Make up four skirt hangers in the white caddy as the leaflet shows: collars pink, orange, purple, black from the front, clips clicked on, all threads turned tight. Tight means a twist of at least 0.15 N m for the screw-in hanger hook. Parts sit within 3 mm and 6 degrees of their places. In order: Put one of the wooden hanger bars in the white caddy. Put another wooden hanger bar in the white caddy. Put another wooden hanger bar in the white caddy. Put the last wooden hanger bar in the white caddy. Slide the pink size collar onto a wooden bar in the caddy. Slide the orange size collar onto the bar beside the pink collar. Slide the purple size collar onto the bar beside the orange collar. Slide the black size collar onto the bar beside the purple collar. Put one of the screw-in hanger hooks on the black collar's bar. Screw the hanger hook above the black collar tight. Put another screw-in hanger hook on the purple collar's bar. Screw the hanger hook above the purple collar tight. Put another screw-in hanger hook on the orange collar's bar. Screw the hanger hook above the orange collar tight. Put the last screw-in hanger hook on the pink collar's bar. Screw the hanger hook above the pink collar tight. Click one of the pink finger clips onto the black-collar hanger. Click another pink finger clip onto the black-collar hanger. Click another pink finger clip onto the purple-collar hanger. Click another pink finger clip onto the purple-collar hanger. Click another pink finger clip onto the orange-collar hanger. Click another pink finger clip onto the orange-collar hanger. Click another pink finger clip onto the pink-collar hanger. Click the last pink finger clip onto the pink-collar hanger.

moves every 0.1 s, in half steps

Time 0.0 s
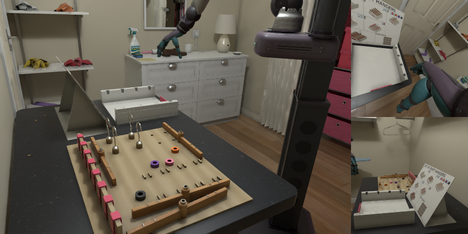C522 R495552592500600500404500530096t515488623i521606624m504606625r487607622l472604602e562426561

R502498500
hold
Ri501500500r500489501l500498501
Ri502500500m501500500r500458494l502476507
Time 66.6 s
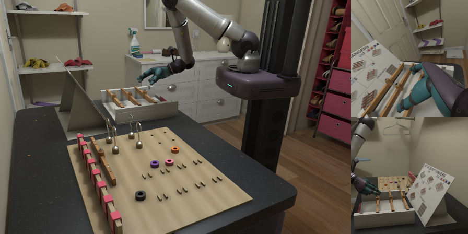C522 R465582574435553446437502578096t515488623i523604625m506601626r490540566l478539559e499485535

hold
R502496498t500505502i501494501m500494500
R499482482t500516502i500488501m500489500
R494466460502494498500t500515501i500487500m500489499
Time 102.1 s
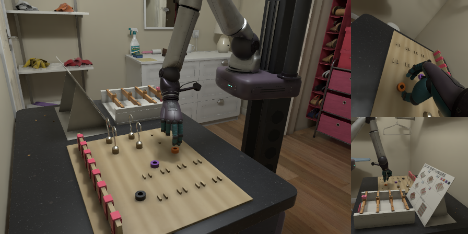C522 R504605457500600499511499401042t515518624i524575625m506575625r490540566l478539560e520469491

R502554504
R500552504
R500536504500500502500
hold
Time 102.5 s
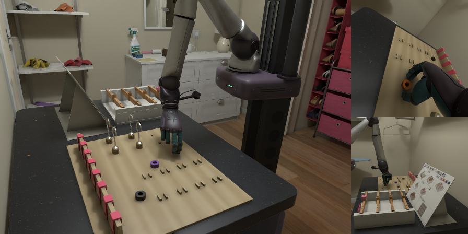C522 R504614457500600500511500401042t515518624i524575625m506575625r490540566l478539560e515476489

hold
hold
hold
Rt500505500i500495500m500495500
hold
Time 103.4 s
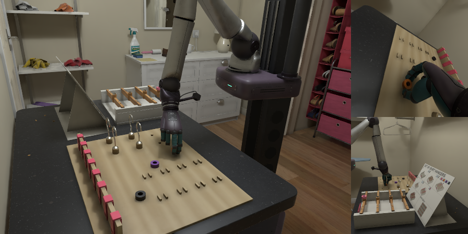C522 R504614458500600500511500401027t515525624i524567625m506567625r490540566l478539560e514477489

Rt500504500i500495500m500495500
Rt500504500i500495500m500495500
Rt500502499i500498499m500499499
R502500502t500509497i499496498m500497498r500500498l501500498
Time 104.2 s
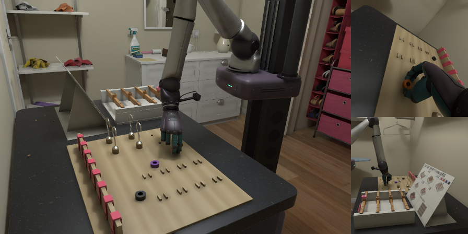C522 R504614457499600500511500401021t515528624i524564625m506564625r490540563l479539557e514477489

Rr500500497l500500498
Rr500500497l500500498
hold
Rt502515496r500501497l500501498
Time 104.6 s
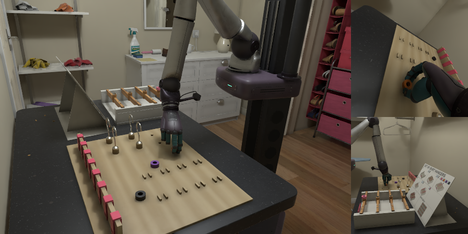C522 R504614457500600500511500401021t515528624i524564625m506564625r490540559l479540554e514477489

R500496502
R500482504
R499466510r500501499l500501498
R488452541500504500500
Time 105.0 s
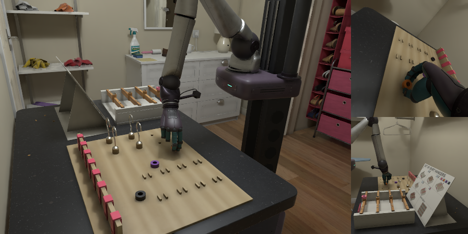C522 R503611458499600500511500401021t516528624i524564625m506564625r490541557l478541552e516475490

R476444573500510500500
R464444614500518500500r499501499l500501499e513456557
R457446638500526500500e510458566
R452450653500534498500e508464570
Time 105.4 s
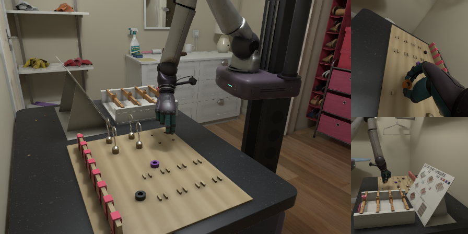C522 R497602477499600500500500400021t516528624i524564625m506564625r490542556l478542551e518467499

R450452657500540498500e506468574
R450454657500546500500e508472572
R450454657500548500500e508476568
R450456657500550500500e507480564
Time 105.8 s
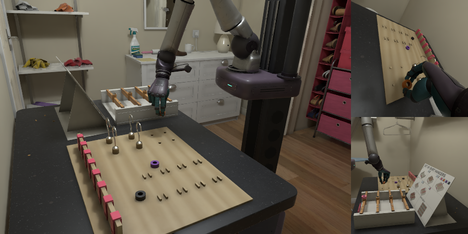C522 R488594503499600499474499403021t516528624i524564625m506564625r490542556l478542551e519462511

R448456659500552500500e507486560
R448456659500552500500e503490556
R450458659500552500500e501496552
R450460659500548500500e495502550
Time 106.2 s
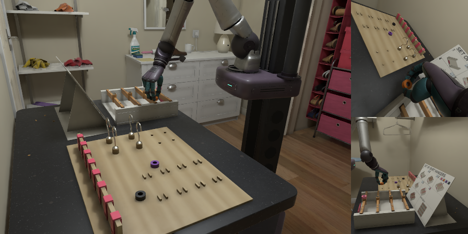C522 R479587529499600499446499416021t516528624i524564625m506564625r490542556l478542551e520460521

R450464659500546500500e489510549
R449470661500544500500e481518551
R448476659500540500500e473526554
R452488651500532500500e465534556
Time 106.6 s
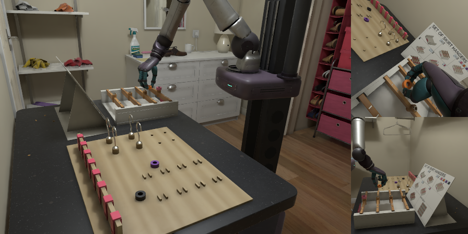C522 R470582556499600499427499432021t516528624i524564625m506564625r490542556l478542551e517462530

R459502636500524500500e461542558
R469522600500516502500e461544550
R481534563
R492530528
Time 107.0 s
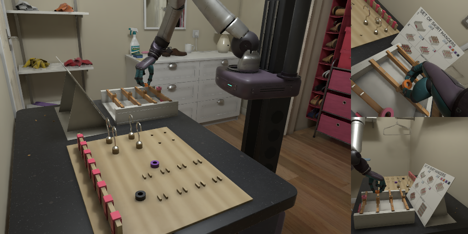C522 R464586572499600498421498438021t516528624i524564625m506564625r490542556l478542551e510470538

hold
hold
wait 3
R504500498
hold
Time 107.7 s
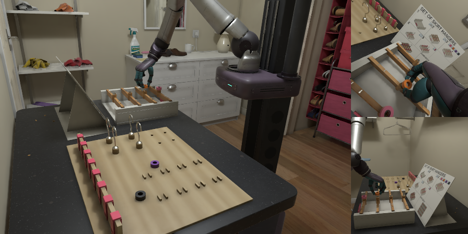C522 R464587573499600499421498438021t516528624i524564625m506564625r490542556l478542551e509471540

Ri498491497r500501499
R502498498
hold
hold
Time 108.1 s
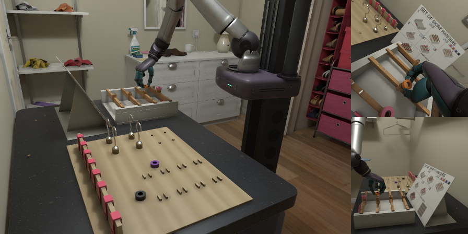C522 R464587573499600499421498438021t516528624i524563625m506564625r490543556l478542551e509471540

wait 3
R500504498500500498500
R500508498500500496500
R500512498
R500512500
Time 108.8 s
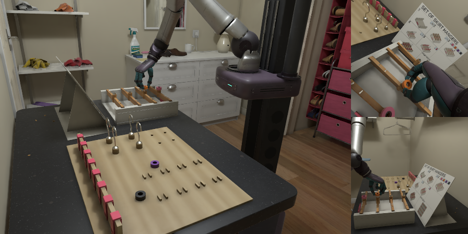C522 R464588573501600499421500438021t516528624i524563625m506564625r490543556l478542551e508472540

R502510500
R502508500
R502506500
R502506500
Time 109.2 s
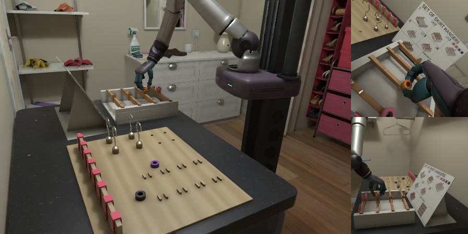C522 R464590573501600499421500438021t516528624i524563625m506564625r490543556l478542551e508473540

R502508500
R502508500
hold
hold
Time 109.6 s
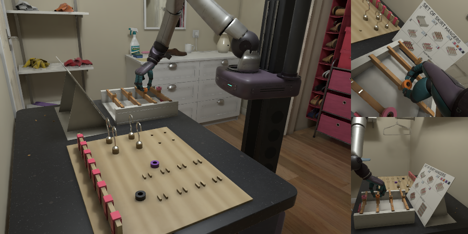C522 R464591573501600499421500438021t516528624i524563625m506564625r490543556l478542551e507474541

hold
Rt501512497i499494498m500495498
Rt500504499i500498499m500498499
Rt500499500i500501500m500501500
Rt500497500i500503500m500503500
Rt500495500i500505500m500505500
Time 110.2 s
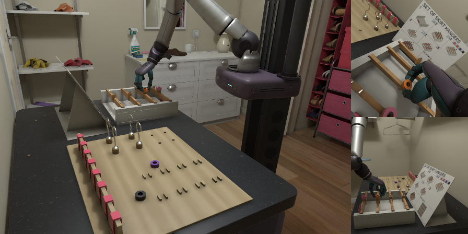C522 R464591573501600499421500438026t515525624i524566625m506566625r490543556l478542551e507474541

Rt500491500i500511500m500510500r500498504l501498503
Rt500494500i500509500r500499503l501497505
Ri500505500m500505500r500498507l501498506
R502496498r500499504
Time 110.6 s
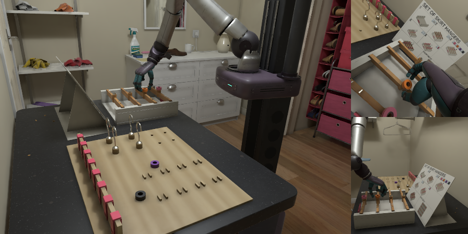C522 R464591573501600499421500438041t515519624i524575625m506575625r490541561l479539556e507474541

R502478496l500500504
R503458488r500500502l500500502
R510446459500496500500r500500502l500500502
R514450423500494500500r500500502e539450446
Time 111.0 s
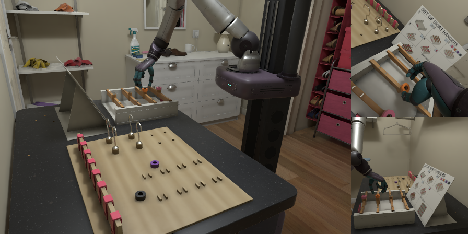C522 R465585569500600499422500438042t515518624i524575625m506575625r490540564l478539559e510470538

R520462385500488500500r500500502e542450432
R522476359500484500500r500500502e544452428
R526486346500478500500e544458432
R528494342500474500500e543464436
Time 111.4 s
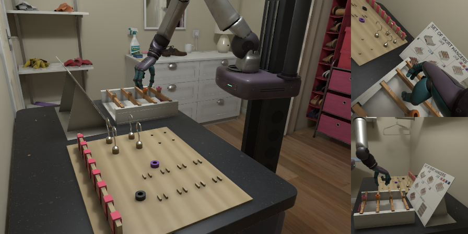C522 R468581546500600499428500430042t515518624i524575625m506575625r490540566l478539559e518462527

R528500342500472500500e539472440
R528504342500470500500e535478444
R528506342500468500500e531484446
R528508342500466500500
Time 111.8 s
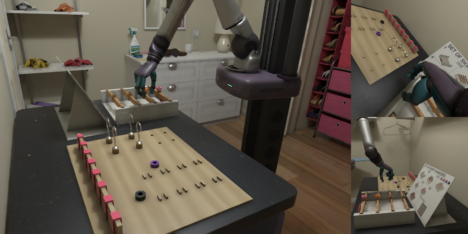C522 R473582519501600500442500419042t515518624i524575625m506575625r490540566l478539559e524457517

R528508342500466500500
R528510342500466500500
R528512342500466500500
R528514344498466500500e507508446
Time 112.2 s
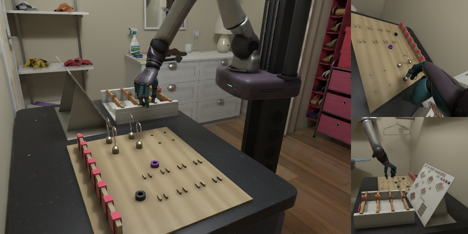C522 R477584492501600500459501409042t515518624i524575625m506575625r490540566l478539559e528456509

R528516344498466500500e503514442
R528520344498468500500e501520438
R526522344500468502500
R526526346500470502500
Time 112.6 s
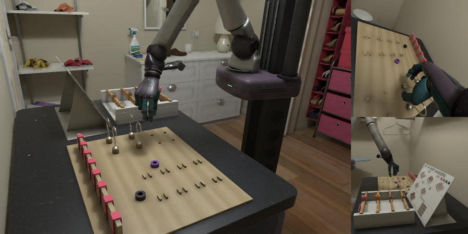C522 R482588466501600500477501403042t515518624i524575625m506575625r490540566l478539559e528459499

R526530348500472502500
R526538352498476500500
R525550364498480500500e482554429
R522562385498484500500
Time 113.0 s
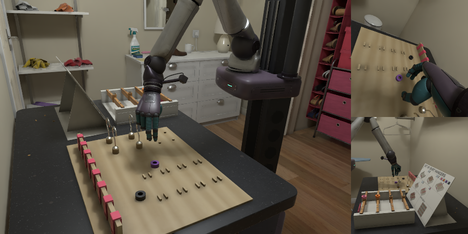C522 R486595441501600501491501400042t515518624i524575625m506575625r490540566l478539559e526466488

R516568419
R510564453
R505544480
hold
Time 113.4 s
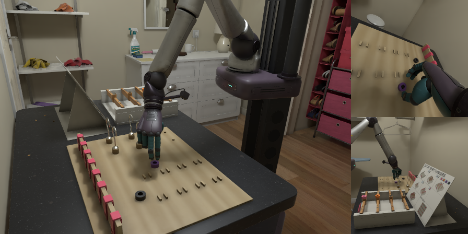C522 R487605432501600500494500400042t515518624i524575625m506575625r490540566l478539559e522475480

hold
hold
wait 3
R500498504
hold
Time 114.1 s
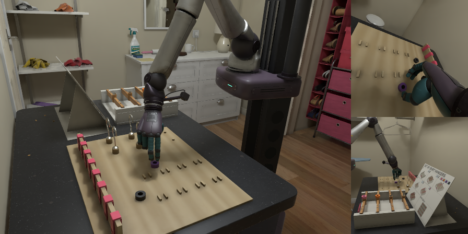C522 R487605432501600500494500400042t515518624i524575625m506575625r490540566l478539559e521476480

hold
R500498504
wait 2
R500516502
R498536502500498502500
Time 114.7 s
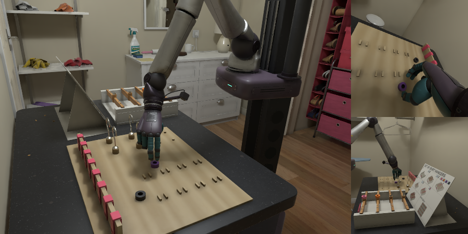C522 R487606433501600500494500400042t515518624i524575625m506575625r490540566l478539559e521476480

R496550502
R498548502
R498532502
hold
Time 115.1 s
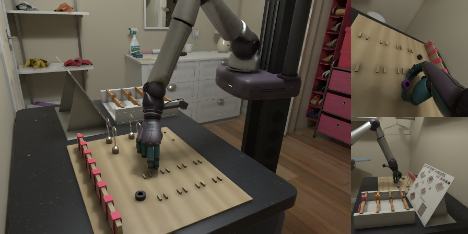C522 R487614433500600500495500400042t515518624i524575625m506575625r490540566l478539559e517482479

hold
R502500504
hold
hold
Rt500504500i500495500m500496500
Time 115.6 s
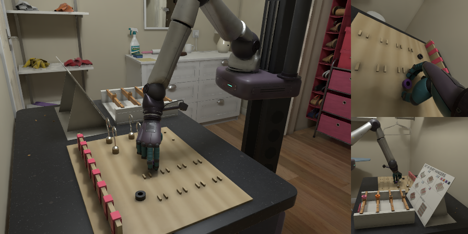C522 R486614433500600500495500400041t515518624i524575625m506575625r490540566l478539559e516483479

hold
Rt500504500i500495500m500496500
Rt500503500i500496500m500496500
Rt500503500i500496500m500496500
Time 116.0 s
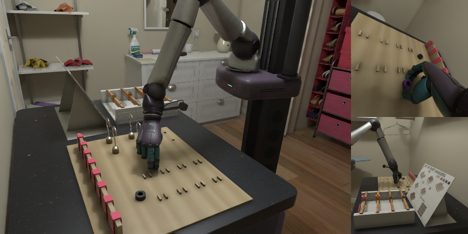C522 R487614433500600500495500400031t516523624i524568625m506569625r490540566l478539559e516483479

Rt499503500i500496500m500496500
Rt499503500i500495500m500496500
Rt500503500i500495500m500496500
Rt500503500i499495500m500496500
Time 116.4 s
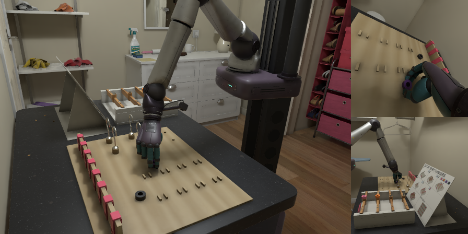C522 R487614433500600500495500400024t515525624i524564626m506565625r490540566l478539559e516483479

Rt500499500i499501500m500496500
Rt501503500i499498500m500499500
Rt501510498i499495499m500498499r500500498l501500499
Rt501514497i499493498m500497498r500500497l501500497
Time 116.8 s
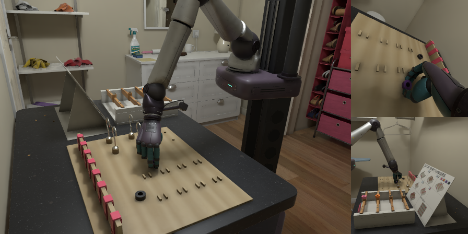C522 R487614433500600500495500400023t515526624i524563626m506564625r490540565l479539559e517483479

Rm500496498
Rt501513497i499492498m500494498r500500497
Rr500500497l501500498
Rt502513497i499492498l501500498
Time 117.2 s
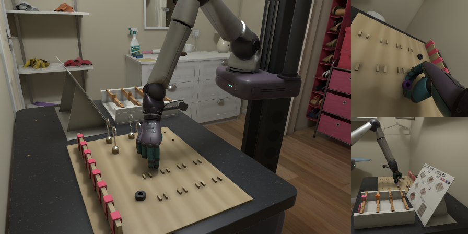C522 R487614433500600500495500400022t514526624i524563626m507563625r490540561l479540556e517483479

Rt502514497m499494498r500500497l500500498
Rl500500498
Rr500501497l500500498
R502496502t502515496i499492497l500501498
R502484502
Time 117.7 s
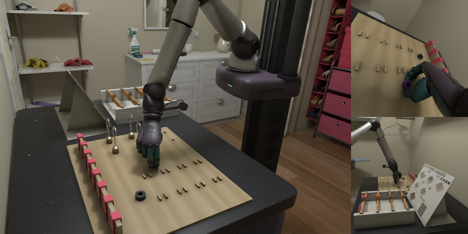C522 R487614433500600500495500400021t514527624i524562626m506563625r490541558l479540552e517483479

R502466508r500501498l500501499e518476503
R504448534500502500500t502515496i498491498m500494498l500501499
R508436566500506500500t502516496r500501499
R506436606500512500500r499501499l500501499
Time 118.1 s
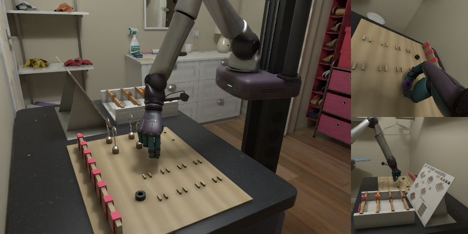C522 R487606439500600500493500400021t514527624i524563626m506563625r490542556l478541551e520476482

R503442632500516500500t502517495i498490496m500493497r499502499
R496450648500522500500e514444569
R492456655500526498500e512452567
R486458655500528498500e512458565
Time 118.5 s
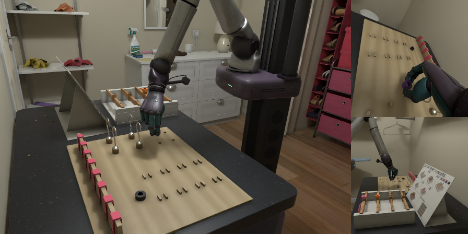C522 R486597464500600500480500402021t514527624i524563625m506563625r490543556l478542551e522466494

R480460655500530498500e510464566
R474462656500532500500
R470464656500534500500
R466466654500534500500
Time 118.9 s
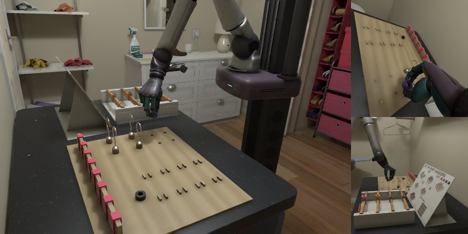C522 R481591489500600499462499407021t514527624i524563625m506563625r490543556l478542551e524460505

R460466652500534500500
R456466653502536498500e497492548
R450466651502536498500e490498543
R446470649500534498500e484506541
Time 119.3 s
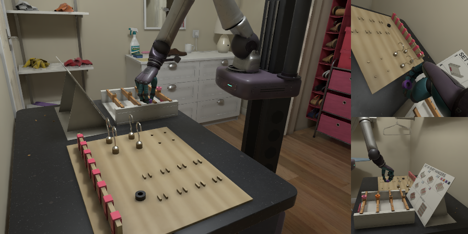C522 R473585515500600500444500417021t514527624i524563625m506563625r490543556l478542551e523458514

R442472647500532500500e476512541
R438476648500532500500e470520542
R432476646502530500500e464526542
R427484642502528500500e456536544
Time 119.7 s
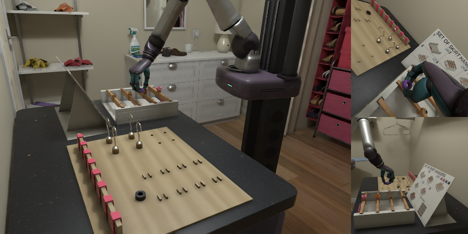C522 R462581539501600500430500429021t514527624i524563625m506563625r490543556l478542551e518461521

R421490636500524500500e451544549
R423502624500520502500e447554551
R428514608500514502500e447558549
R446528575
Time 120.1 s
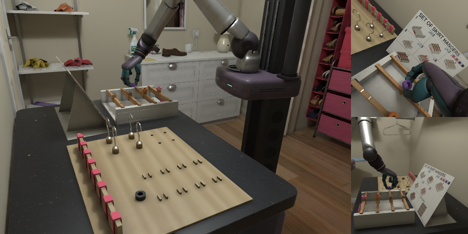C522 R449582560501600499422500437021t514527624i524563625m506563625r490543556l478542551e510470529

R466538544
R485532519
hold
hold
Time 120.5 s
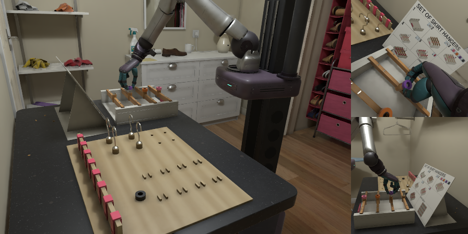C522 R445587564500600499422500437021t514527624i524563625m506563625r490543556l478542551e505476534

hold
R502498500500502500500
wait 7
R502500498
hold
